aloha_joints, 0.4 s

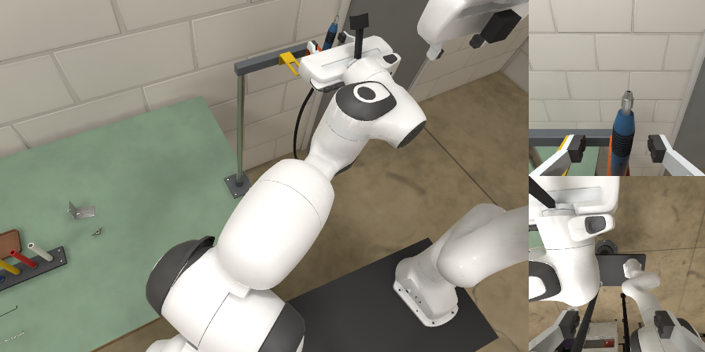R joints 23 -15 5 61 2 134 29, 320 -203 720, 0 0 -100, 0 -100 0, 80. L joints 30 -1 26 100 -95 60 -80, 531 -105 597, 100 7 0, 7 -100 0, 66. Camera 16 313 1070, 45 -27 -85, -40 -91 7
[0.522, -0.018, 0.460, 1.742, -1.652, 1.053, -1.389, 0.83, 0.393, -0.261, 0.093, 1.056, 0.033, 2.345, 0.507, 1.00]

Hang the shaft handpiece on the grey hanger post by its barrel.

[0.567, -0.125, 0.509, 1.848, -1.588, 1.134, -1.383, 1.00, 0.393, -0.261, 0.093, 1.056, 0.033, 2.345, 0.507, 1.00]
